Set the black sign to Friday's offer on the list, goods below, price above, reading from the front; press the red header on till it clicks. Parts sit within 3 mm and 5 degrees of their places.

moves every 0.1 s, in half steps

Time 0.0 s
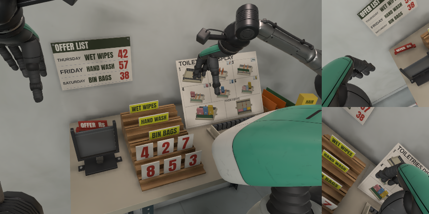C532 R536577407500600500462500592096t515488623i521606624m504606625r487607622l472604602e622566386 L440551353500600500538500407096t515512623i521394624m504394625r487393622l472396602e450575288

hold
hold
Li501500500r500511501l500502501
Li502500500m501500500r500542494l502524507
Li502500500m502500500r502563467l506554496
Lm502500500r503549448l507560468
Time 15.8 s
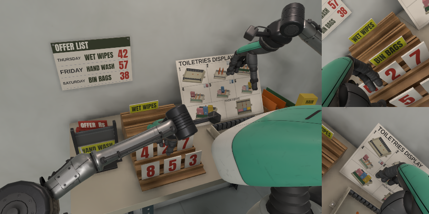C532 R566577414500600499462501592096t515488623i521606624m504606625r487607622l472604602e645576385 L506619381497599510533510406022t515472624i524434625m506435625r490459566l478461559e445587306

L511510505t500499500m500501500
L526526511t500494499i499503499m500503499r500500499l501500499
L532544512t500498500i500503500m500503500r500501500l501500500
L525554509t500498500i500502500m500501500
L513554504t500494498i500503499m500503499r500500498l500500499
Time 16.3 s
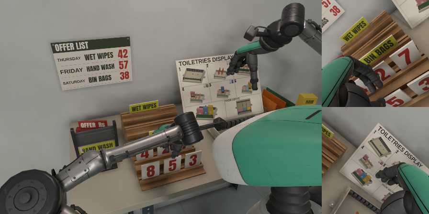C532 R566577414500600499462501592096t515488623i521606624m504606625r487607622l472604602e645576385 L511627384497600509533510406016t515469624i524438625m506437625r490460566l479461559e447588311

L504548500t500499500i500501500m500501500r500499500l500500501
L500532498t500496499i500502499m500503499r500500499l500500499
Lt500502501i500499501m500500501r500500501l500500501
L500502500t500503501m500498501
Lm500498501r500500501
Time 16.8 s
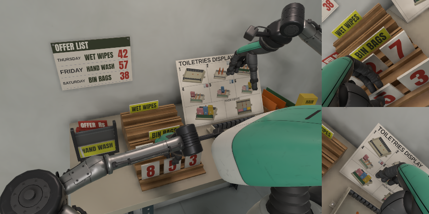C532 R566577414500600499462501592096t515488623i521606624m504606625r487607622l472604602e645576385 L512634384497599510533510406013t515467624i524438625m506439625r490460565l479461559e446591313

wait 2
Lt500499500i500501500m500501500
Lt500495500i500506500m500505500
hold
Lt500495500i500506500m500506500
Lt500496500i500506500m500506500
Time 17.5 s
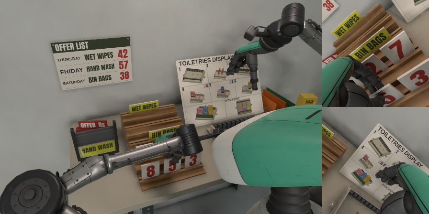C532 R566577414500600499462501592096t515488623i521606624m504606625r487607622l472604602e645576385 L512634384497599510533510406005t515464624i524444626m506443626r490460566l479461560e446591313

Lt500496500i500506500m500506500
Lt500500499i500502499m500501499
Lt500494498i499503498m500502498r500500499l500500499
Lt501489496i498504497m499504497r500500497l501500497
Lt502485495i499503498m499505498
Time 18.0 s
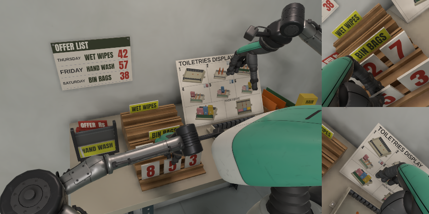C532 R566577414500600499462501592096t515488623i521606624m504606625r487607622l472604602e645576385 L512634384497599510533510406000t515463624i523448626m506447625r490460565l479461558e446591313

Li499504497r500500497l501499497
Li499507498m500506498r500500497
Li498508497l500500498
Lt501488496m500507497r500500497l500500498
hold
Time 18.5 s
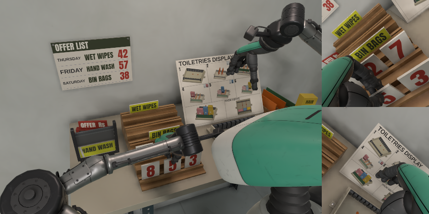C532 R566577414500600499462501592096t515488623i521606624m504606625r487607622l472604602e645576385 L512634384497599510533510406000t515462624i523448626m507447625r490460560l479460554e446591313

Li499506498m499506497r500499497l500499498
hold
hold
L502500500r500499498l500499498
hold
L500500500
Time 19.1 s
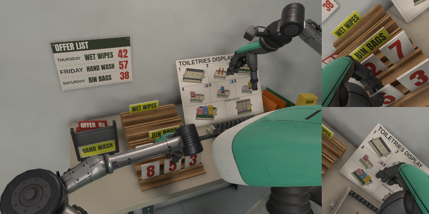C532 R566577414500600499462501592096t515488623i521606624m504606625r487607622l472604602e645576385 L512634384497599510533510406000t515462624i524447626m506447625r490458556l478458551e446591313

Lr499498499
L500500500
hold
L500494500
L500472500e503484494
L500444500e507472489
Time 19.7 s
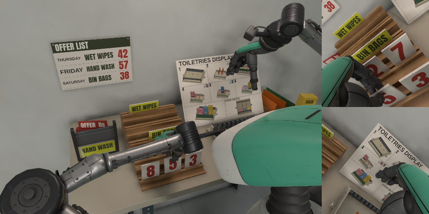C532 R565577414500600499462501592096t515488623i521606624m504606625r487607622l472604602e645576385 L512631384497599510533510406000t515462624i524447626m506447625r490457556l478458551e447590313

L498412500
L494394501
L488386501
L480386502
L468390504e508474483
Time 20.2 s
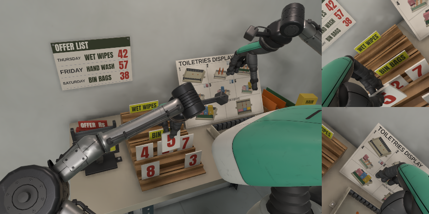C532 R566577414500600499462501592096t515488623i521606624m504606625r487607622l472604602e645576385 L509604384497599510533510406000t515462624i524447626m506448625r490457556l478458551e449582310

L454394506e505478479
L436406508e499488476
L421420510500500502500
L405442512
L395462513500500504500
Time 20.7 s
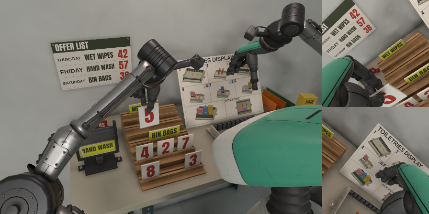C532 R566577414500600500462501592096t515488623i521606624m504606625r487607622l472604602e645576385 L490585387496599509533510406000t515462624i524447626m506448625r490457556l478458551e449580305

L387482514500500504500
L385494514500500504500e482524472
L385502514
L387504514500498504500
L387510516
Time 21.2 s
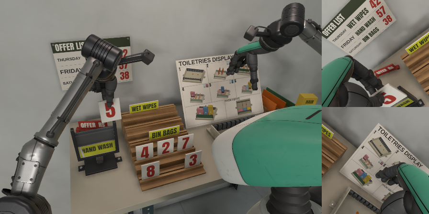C532 R566577414500600500462501592096t515488623i521606624m504606625r487607622l472604602e645576385 L461584391494599509533511406000t515462624i524447626m506448625r490457556l478458551e445586299

L391518515499500504500
L403532512
L424542507
L456544503e491520479
L484538502
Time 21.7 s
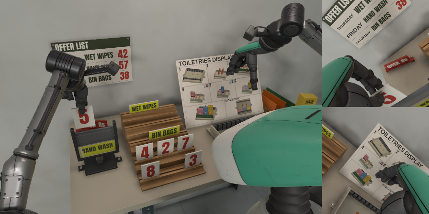C532 R565577414500600499462501592096t515488623i521606624m504606625r487607622l472604602e645576385 L442593393493599508533510406000t515462624i524447626m506448625r490457556l478458551e442593296

L500522500
hold
Lt502487496i498507497m499507496
hold
hold
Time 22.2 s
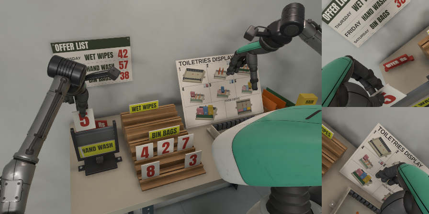C532 R566577414500600499462501592096t515488623i521606624m504606625r487607622l472604602e645576385 L443594393492599509533511406000t515462624i524448626m506448625r490457556l478458551e441594295

L502500500498500502500
L502502500497502504500
L502506500497504504500
L500508498
L500510498
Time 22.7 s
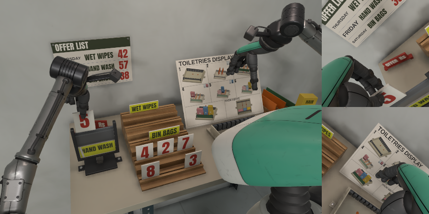C532 R566577414500600499462501592096t515488623i521606624m504606625r487607622l472604602e645576385 L443596393490599507531510405000t515462624i524448626m505448625r490457556l478458551e441594295

L500508498
L500506500
L499502504
L497500508
L499504506
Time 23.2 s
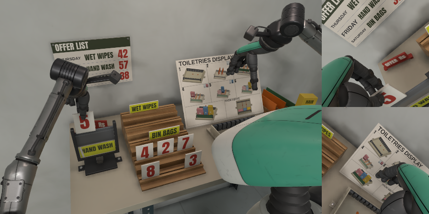C532 R566577414500600499462501592096t515488623i521606624m504606625r487607622l472604602e645576385 L442597394490599507531510405000t515462624i524448626m505448625r490457556l478458551e441594295

L500508502
L498512498
L498512498502500498500
L498512496
L498510496502500498500
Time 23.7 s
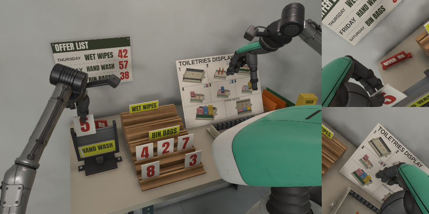C532 R566577414500600499462501592096t515488623i521606624m504606625r487607622l472604602e645576385 L442600394491599507531510405000t515462624i524448626m505448625r490457556l478458551e441596294

L496510497
L496510499500500498500
L496512499500500498500
L498512498502500498500
L498512496502500498500
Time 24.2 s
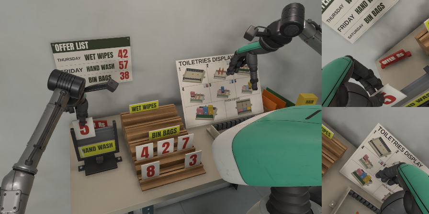C532 R566577414500600499462501592096t515488623i521606624m504606625r487607622l472604602e645576385 L441603394493599508531510405000t515462624i524448626m505448625r490457556l478458551e440598292

L498510496
L498510498t501488496
L500512500
L500512500
L500512500
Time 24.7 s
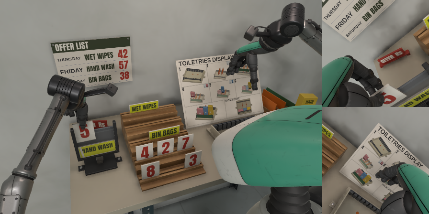C532 R566577414500600499462501592096t515488623i521606624m504606625r487607622l472604602e645576385 L441606393493599508531510405000t515462624i524448626m505448625r490457556l478458551e440599291

L500512500
L500512498
L500512498
L500512500
L500512500
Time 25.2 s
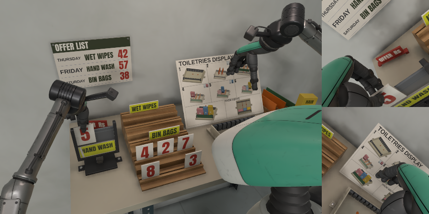C532 R566577414500600499462501592096t515488623i521606624m504606625r487607622l472604602e645576385 L441609393493599508531510405000t515462624i524448626m505448625r490457556l478458551e440600290

L500508500
L500504498
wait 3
L500498500t500494498i499503499m500503498
L500496500t499500500i500501500m500501500
Lt500501500i500499500m500499500
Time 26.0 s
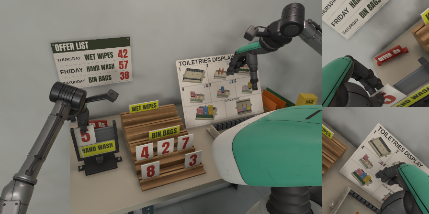C532 R566577414500600499462501592096t515488623i521606624m504606625r487607622l472604602e645576385 L441610393493599508531510405001t515463624i524447626m506447625r490457556l478458551e439601290

L500496500t500501500i500498500m500498500
L500496500t500502500i500498500m500498500
L502492500t500502500i500497500m500497500
L506474499t500508500i500490500m500491500r500502504l500501503
L516456500t500507500i500490500m500490500e506476513
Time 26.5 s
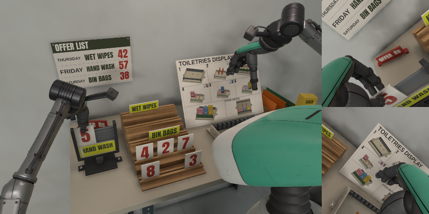C532 R565577414500600499462501592096t515488623i521606624m504606625r487607622l472604602e645576385 L441608393493599508531510405010t515467625i524442626m506442625r490458557l478459551e440600291

L547454506r500502507l501502506
L582466512l500501503
L607480515500498498500r500500504l500500503
L611488515r500500502l500500502
L611494515502500498500r500500502e515470538
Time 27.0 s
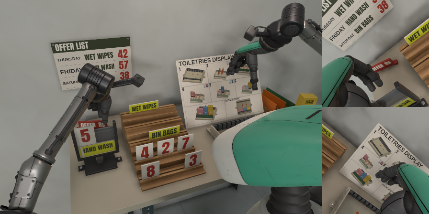C532 R566577414500600499462501592096t515488623i521606624m504606625r487607622l472604602e645576385 L460601396494599508532510406022t515472625i524435626m506435625r490459564l478460557e442593298

L611498515502500498500l501500501e517468538
L611506515r500500501l501500501
L609512515500500498500
L609520515500500496500
L607524515l500501501e526476551
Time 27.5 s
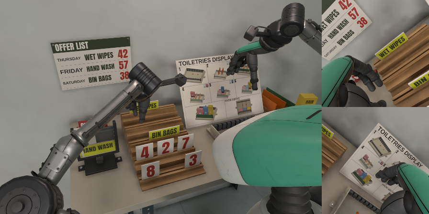C532 R566577414500600499462501592096t515488623i521606624m504606625r487607622l472604602e645576385 L488603400495599509532510406023t515472625i524435626m506435625r490459566l479460559e447587310

L606532513e531476553
L604534513502500500500e535478556
L596538512e535484554
L582534512
L563528508500500498500
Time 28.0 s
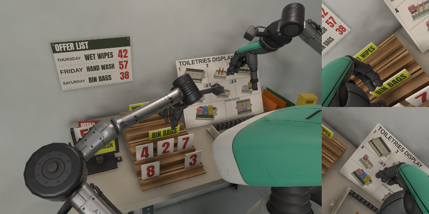C532 R566577414500600499462501592096t515488623i521606624m504606625r487607622l472604602e645576385 L513611403496599509533510406023t515472625i524435626m506435625r490460566l478461560e455582323

L543518505
L522508501
hold
hold
hold
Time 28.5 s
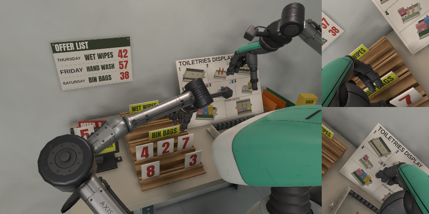C532 R566577414500600499462501592096t515488623i521606624m504606625r487607622l472604602e645576385 L518614403497600509533510406023t515472625i524435626m506435625r490460566l478461560e458581327

L515518506t500498499i500502499m501500500
L530536510502500500500t501493499i499505499m501502500r500500499l501499499
L531552510t500498500i500502500r500500501l501500500
L521556507t500499500i500501500m500501500r500500501e508512519
L508552503t500494499i500503499m500503499r500500499l500500499e501508508
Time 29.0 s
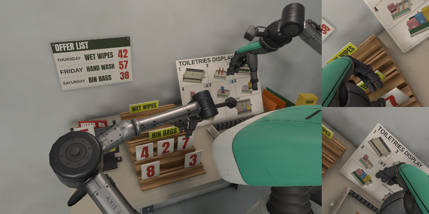C532 R566577414500600499462501592096t515488623i521606624m504606625r487607622l472604602e645576385 L524624405497599510533510406016t515468624i524438625m507436625r490460566l479461560e460583331

L504542500t500499500i500501500m500501500r500501500l500499500e499510506
L500522498t500495499i500502500m500503500r500500499l500500499
Lt500503501i500498501m500500501r500500501l500500501
L500502500
Lt500504501i500498500
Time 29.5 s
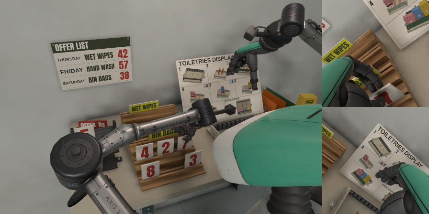C532 R566577414500600499462501592096t515488623i521606624m504606625r487607622l472604602e645575385 L524629405497599510533511406014t515467624i524438626m507438625r490460566l478461560e460585332

hold
Lt500495500i500505500m500505500
Li500505500
Lt500494500i500505500m500506500
Lt500495500i500506500m500506500
Lt500495500i500505500m500506500
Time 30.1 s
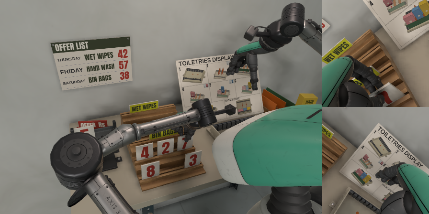C532 R566577414500600499462501592096t515488623i521606624m504606625r487607622l472604602e645575385 L524629405497599510533511406003t515462625i524444626m507445626r490460566l478461560e460585332

Lt500500499i500506500m500501500
Lt500494498i499502499m499502498r500500499l500500499
Lt501489496i499503498m499504497r500500497l501500497
Lt501485495i498505497m499506497
Lt502485495i499503497r500500497l501499497
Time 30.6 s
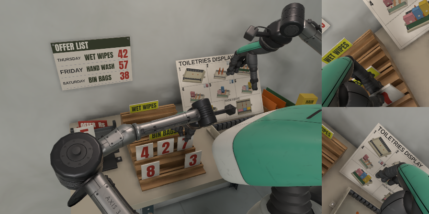C532 R566577414500600499462501592096t515488623i521606624m504606625r487607622l472604602e645575385 L524629405497599510533511406000t515462625i523448626m506447625r490460564l479461557e460585332

Lt502484494i499504497m500507497r500500497
Lt502485495i499506496r500500497l500500498
Lr500500497l500500498
hold
Lr500499497l500499498
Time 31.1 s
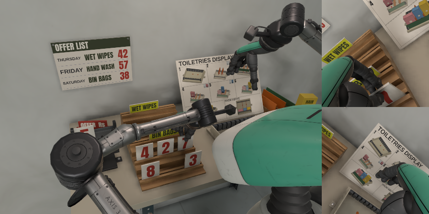C532 R566577414500600499462501592096t515488623i521606624m504606625r487607622l472604602e645575385 L524629405497599510533511406000t515461624i524446625m507447626r490460560l479460554e460585332

L500494500
L500474500
L500448500i498507498r500499498l500499498
L496418499
L490400497e510466485
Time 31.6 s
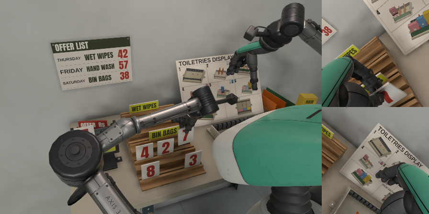C532 R566577414500600499462501592096t515488623i521606624m504606625r487607622l472604602e645575385 L523617405497599510533511406000t515460624i524446626m507446626r490458556l478458551e461582331

L477390497r500498499e507464477
L465394496e501470474
L445404493
L426418491
L408440489501498496500
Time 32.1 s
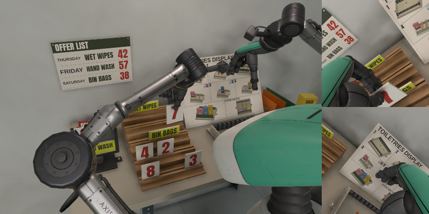C532 R566577414500600499462501592096t515488623i521606624m504606625r487607622l472604602e645575385 L511593404497599510533511406000t515460624i524446626m507447626r490457556l478458551e459577324

L398456488503498492500
L390476487503498492500e455528443
L387490486503500492500e456532441
L387498486503500494500e461534442
L387498486503500494500
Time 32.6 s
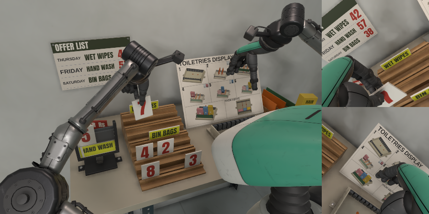C532 R566577414500600499462501592096t515488623i521606624m504606625r487607622l472604602e645576385 L484589401504599513534511407000t515460624i524446626m507447626r490457556l478458551e448584310

L387500486501500496500
L389500485501500496500
L396500487501498496500
L406500489501498496500
L429500493501500496500
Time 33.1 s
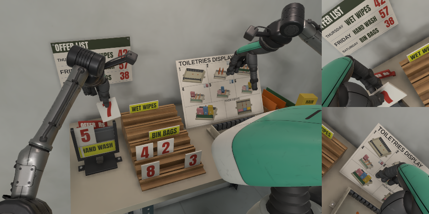C532 R566577414500600499462501592096t515488623i521606624m504606625r487607622l472604602e645576385 L458589398509599514535510407000t515460624i524446626m507447626r490457556l478458551e443592301

L453500494e496504484
L477498497
hold
hold
L500500500
hold
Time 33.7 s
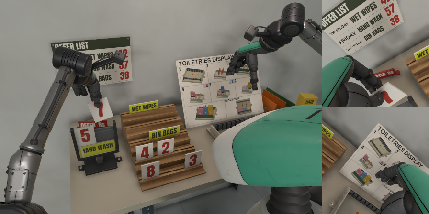C532 R566577414500600499462501592096t515488623i521606624m504606625r487607622l472604602e645576385 L453589398509599515535510407000t515460624i524446626m507447626r490457556l478458551e442592299

L502502500
L506506499499504504500
L508508499499508506500
L506510499499506504500
L504510500
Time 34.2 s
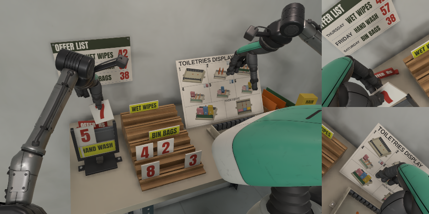C532 R566577414500600499462501592096t515488623i521606624m504606625r487607622l472604602e645576385 L454591398507599513531511406000t515460624i524446626m507447626r490457556l478458551e442593299

L500510498
L496506497
L492504497t500487496
L489502495
L494502497499500504500
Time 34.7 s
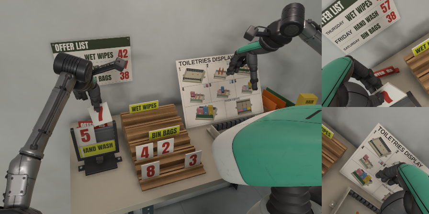C532 R566577414500600499462501592096t515488623i521606624m504606625r487607622l472604602e645576385 L453592397507599513531510406000t515461625i524446626m507447626r490457556l478458551e442594298

L502504500497500508500
L510506503496500513500
L512506502494500513500
L508508501495500511500
L506510499
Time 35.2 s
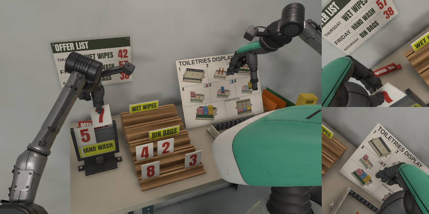C532 R566577414500600499462501592096t515488623i521606624m504606625r487607622l472604602e645576385 L454594398498600510530510405000t515461625i524446626m507447626r490457556l478458551e442593300

L504512498
L502510498
L502510500500500502500
L504510500
hold
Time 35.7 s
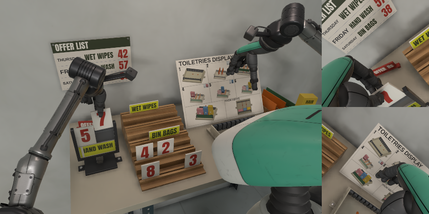C532 R566577414500600499462501592096t515488623i521606624m504606625r487607622l472604602e645576385 L455597397497599510530510405000t515461625i524446626m507447626r490457556l478458551e442594299

L500504500
L497502504
L497504506
L499506504
L502510502
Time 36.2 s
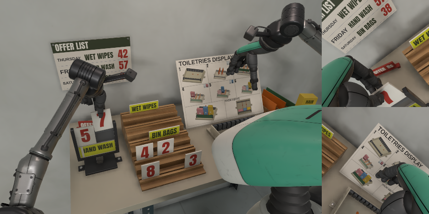C532 R566577414500600499462501592096t515488623i521606624m504606625r487607622l472604602e645576385 L454598398497599510530510405000t515461625i524446626m507447626r490457556l478458551e442595299

L502510500498500502500
L504512498
L504512498499500504500
L504512500
L502510500498500502500
